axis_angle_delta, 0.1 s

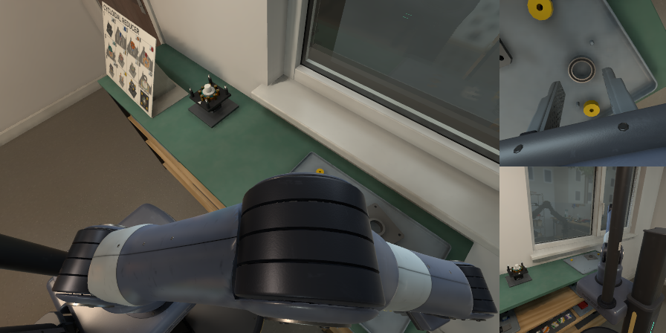R 418 -418 56, 0 0 -100, -38 -92 0, 47. Base. Camera 208 -234 691, 32 40 -86, 70 -71 -7

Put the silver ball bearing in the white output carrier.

position: 0.0 0.2 -0.1
base: 0.0 0.0 0.0
